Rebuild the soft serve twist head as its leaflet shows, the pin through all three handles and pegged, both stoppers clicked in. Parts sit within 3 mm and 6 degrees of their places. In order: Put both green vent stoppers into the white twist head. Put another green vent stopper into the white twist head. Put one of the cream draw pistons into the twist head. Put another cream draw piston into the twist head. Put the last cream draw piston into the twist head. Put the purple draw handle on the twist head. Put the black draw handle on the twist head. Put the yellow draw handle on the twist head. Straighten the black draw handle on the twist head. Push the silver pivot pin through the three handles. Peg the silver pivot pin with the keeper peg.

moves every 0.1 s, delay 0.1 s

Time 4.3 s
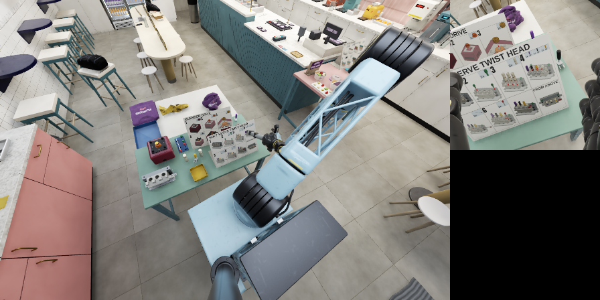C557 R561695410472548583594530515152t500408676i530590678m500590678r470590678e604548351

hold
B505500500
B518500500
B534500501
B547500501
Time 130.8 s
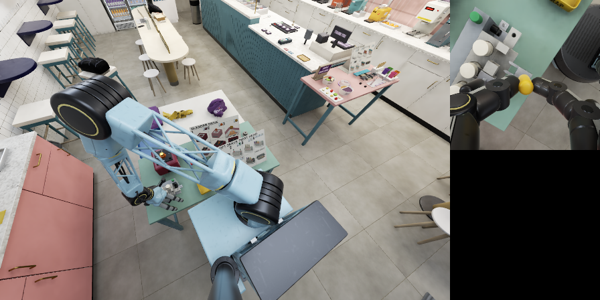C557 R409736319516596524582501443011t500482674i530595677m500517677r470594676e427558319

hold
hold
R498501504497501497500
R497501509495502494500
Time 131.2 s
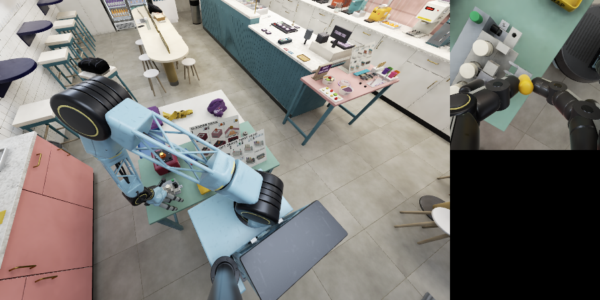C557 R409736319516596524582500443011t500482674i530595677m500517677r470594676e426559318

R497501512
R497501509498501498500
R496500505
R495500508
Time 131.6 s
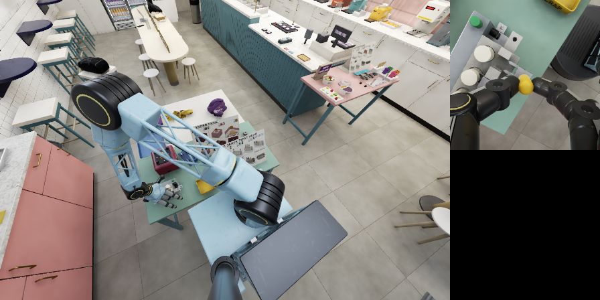C557 R408737323522596519581493441011t500482674i530595677m500517677r470594676e428562328

R495500512
R495500513
R495499512
R495499511
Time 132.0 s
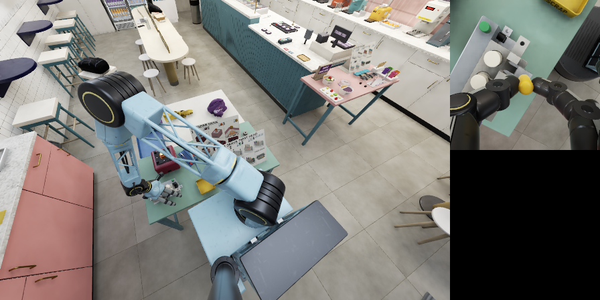C557 R405737327522596519581493441011t500482674i530595677m500517677r470594676e429563332

R495499512
R495500512
R495500510
R496500508
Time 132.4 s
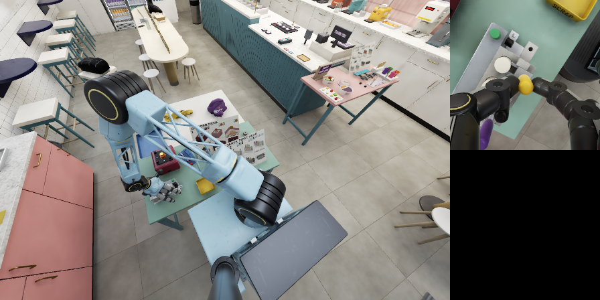C557 R403737332522596519581493441011t500482674i530595677m500517677r470594676e430564335

R497500505
R499501503
R500502502
R500502501
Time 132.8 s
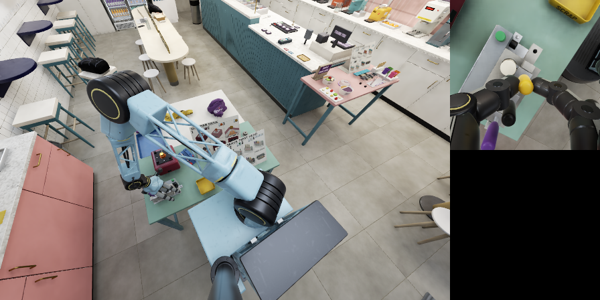C557 R403738334522596519581493441011t500482674i530595677m500517677r470594676e430565337

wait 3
R500500500t500513495m500477490
Rt500499500m500499500
Rm500501500
hold
Rt500500499m500500499
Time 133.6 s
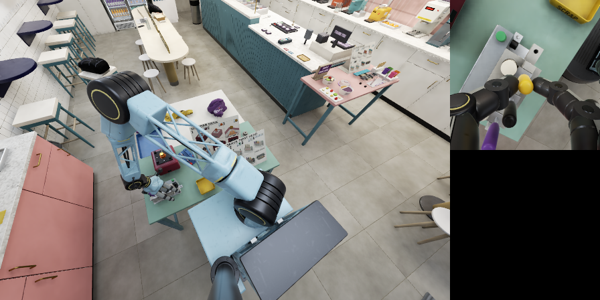C557 R402738334522596519581493441016t500480675i530595677m500519678r470594676e430565337

Rt500499500
Rt500497500m500502500
Rt500497500m500502500
hold
Rt500499500
Rt500501500
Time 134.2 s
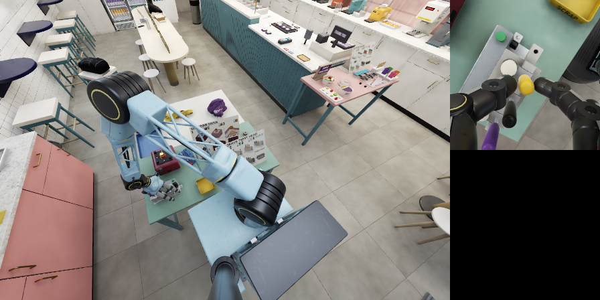C557 R402738334522596519581493441021t500477675i530595677m500521678r470594676e430565337

Rt500501500i500502499r500502499
Rt500499500i500516491r500515493
Rt500498501i500517491m500501500r500517491
Ri500516490r500519488
R501498500t500496501i500515489m500503500r500515489
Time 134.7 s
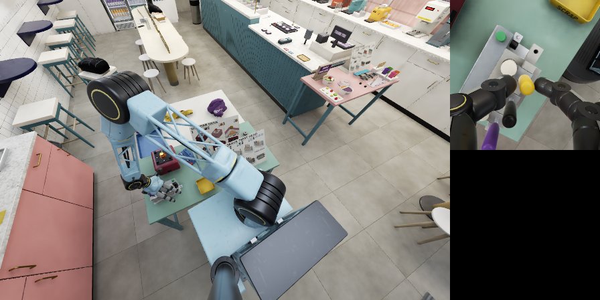C557 R402738334522596519581493441022t500477675i530609669m500522678r470608669e430565337

R501489500t500493500i500512490m500506500r500513490
R500479500500501500500t500492500i500510492m500507500
R496477498501507501500t500494500r500505496
R493482496501513501500i500503498
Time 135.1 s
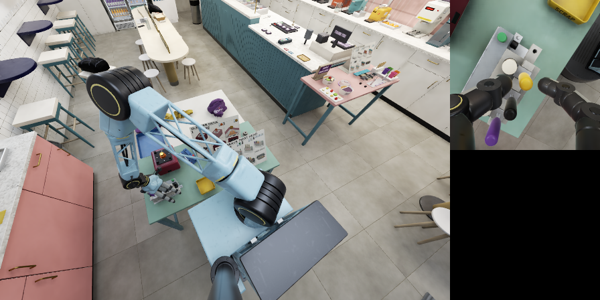C557 R402733334522596519580494440034t500470676i530623658m500528678r470622659e432562337

R489489493502517502500e500494492
R488493493502518502500e497498491
R487495492502519501500
R487496492502518501500
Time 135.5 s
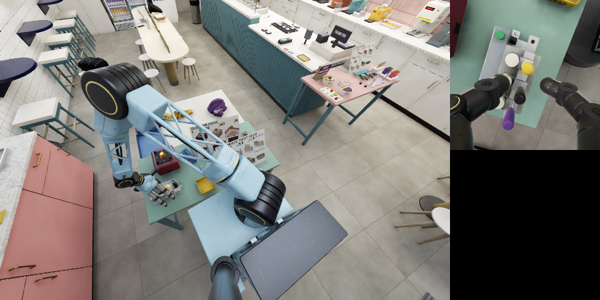C557 R397728331524596516561498421038t500468676i530625657m500530678r470624657e433559334

R485501492502513501500
R486503491501508501500
R490503494
R496501498500501500500
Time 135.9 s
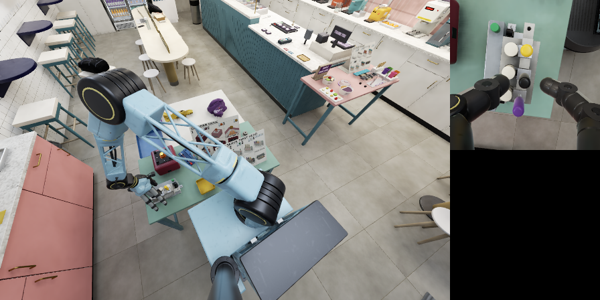C557 R392728328525596514550500413038t500468676i530625657m500530678r470624657e431561332

hold
hold
hold
R500507500t500503500m500497500
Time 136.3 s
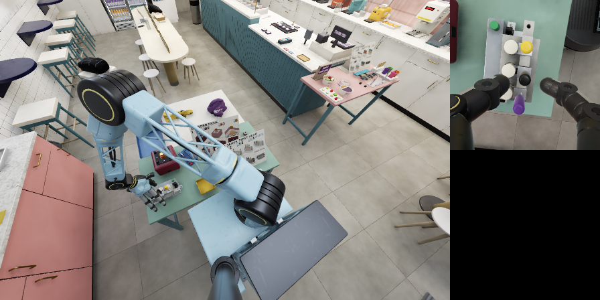C557 R392729328525596514549500413038t500468676i530625657m500530678r470624657e430562332

R501514500t500504500m500496500
R501519499t500504500m500496500
R500517499m500496499
R500514500t500511497i500497503m500483495r500495504
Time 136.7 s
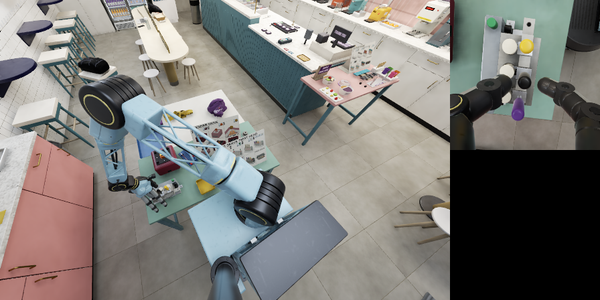C557 R392734327526596514550500413031t500472676i530625657m500526678r470624657e428565332

R501510501t500501500i500500499m500499500r500501500
R500506501t500508498i500498501m500490497r500497502
R500502500t500496502i500502498m500508503r500503498
Rt500497501m500506502
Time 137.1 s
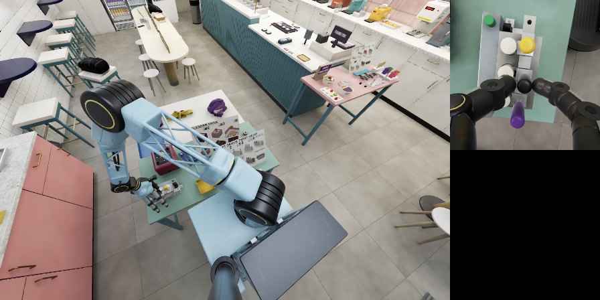C557 R392738327526596514549500413017t500477674i530622658m500518676r470622659e426569332

Rm500508503
Rm500503501
Rt500503500m500496500
Rt500505500m500494500
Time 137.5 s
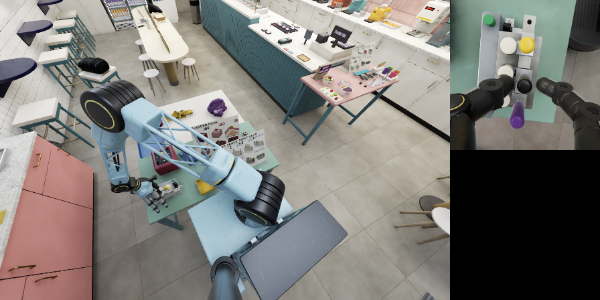C557 R392738327525596514550500413028t500474676i530625657m500525678r470624657e426569332

Rt500504500
Rt500504500m500495500
Rt500504501m500495500
hold
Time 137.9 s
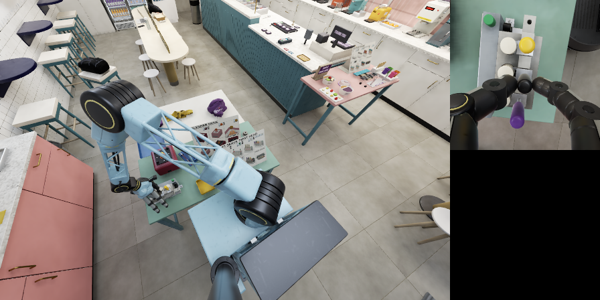C557 R392738327525596514550500413016t500479676i530625657m500518678r470624657e426569332

Rt500505498i500499501m500491496
Rt500516492i500493506m500474487r500497503
Rt500524488m500463479r500492506
Rt500522489i500492506m500467482r500490508
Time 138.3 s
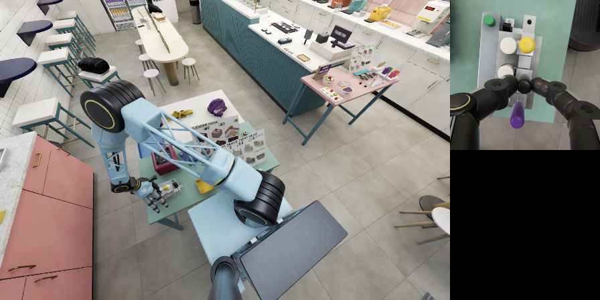C557 R392738327525596514550500413012t500480675i530621660m500516677r470623659e426569332

Rt500522489i500492506m500464480
Rt500523489i500492506m500463479r500492506
Rt500524488i500492505m500461478r500492505
Ri500492505m500461477r500492505
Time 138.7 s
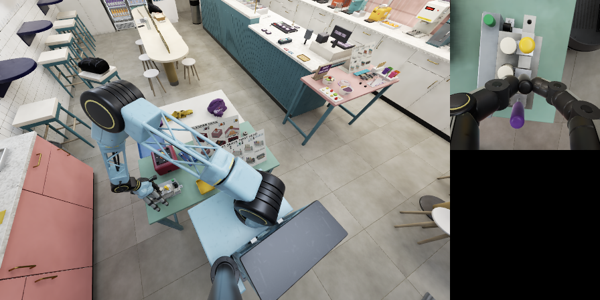C557 R392738327525596514550500413012t500481675i530612667m500516677r470612667e426569332

R499499503498499499500i500492505r500492505
R499498505496498499500i500492505r500492505
R499499505i500492505r500492504
R501501502
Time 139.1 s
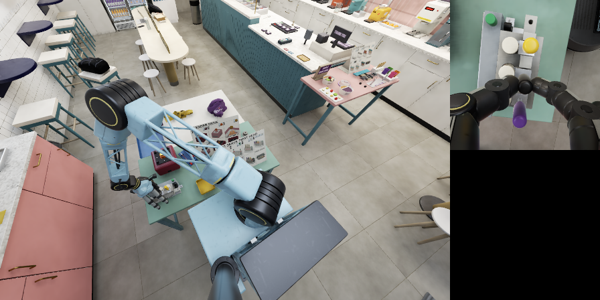C557 R391737329526596512551497414011t500481675i530602673m500516677r470602673e427569335

R500502498
R500502499500500499500t500525488m500460477r500496501
hold
hold
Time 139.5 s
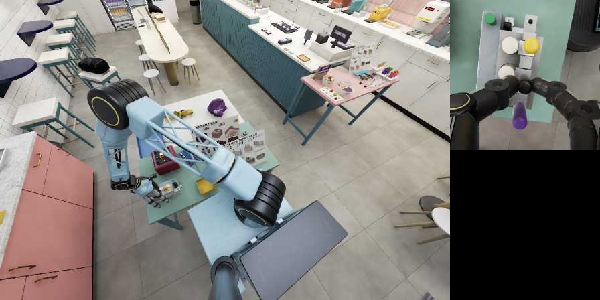C557 R391738329527596511551496414011t500481675i530598675m500516677r470595676e427571336

hold
hold
Rt500513495m500478491
Rt500499500m500499500
Rm500501500
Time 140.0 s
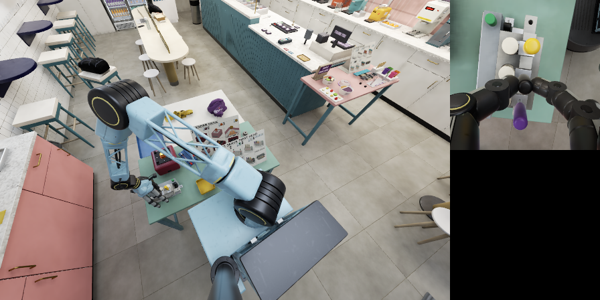C557 R391738329527596511551496414012t500481675i530598675m500517678r470594676e427571336

hold
Rt500500499
Rt500499500i500502499m500500499r500502499
Rt500496500m500503500
Rm500503500
hold
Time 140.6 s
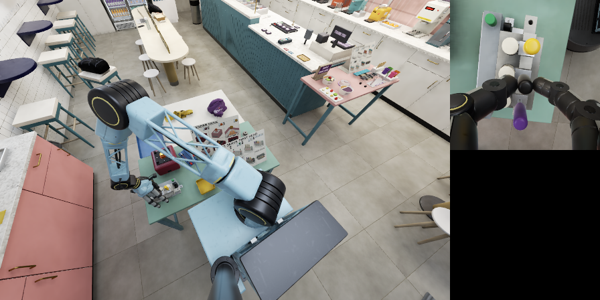C557 R391738329527596511551496414021t500477675i530600675m500521678r470596675e427571336

Ri500511493m500502500r500512494
Rt500499501i500518488r500516491
Ri500519487r500520488
Ri500514489r500514491
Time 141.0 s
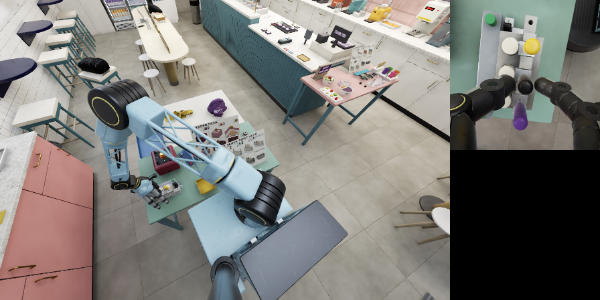C557 R391738329527596511551496414024t500475676i530615665m500523678r470611667e427571336

Ri500509493r500510493
Rr500508494
R500498500t500498500i500503497m500502500r500506495
R500488500t500494500m500506500
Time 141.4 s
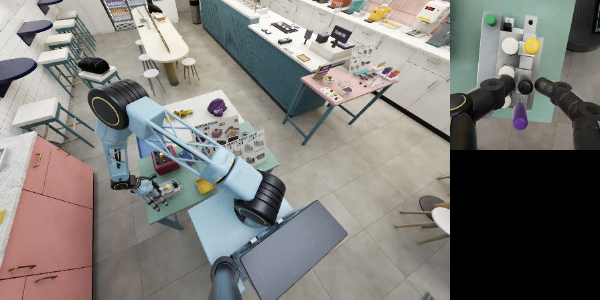C557 R391738329527596511551496414024t500475676i530624657m500523678r470622659e427571336

R501476503i500501499
R503468516500501501500i500503497r500501499
R506469531501504502500i500503497
R509477543502509504500i500504496e523476513
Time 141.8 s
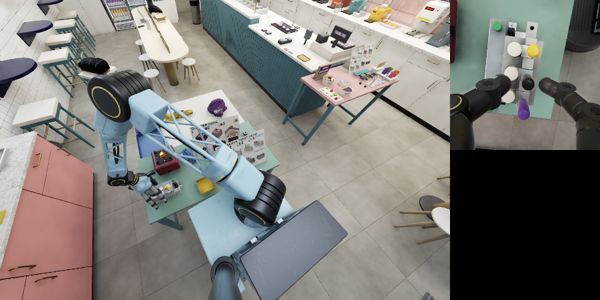C557 R392729333526596512550497414035t500470676i530621660m500528678r470624657e431564337

R513485545504514506500i500503497e521479510
R517491543504517508500i500503497e519481509
R518494542504518508500e518484509
R520498541504518508500e516488509
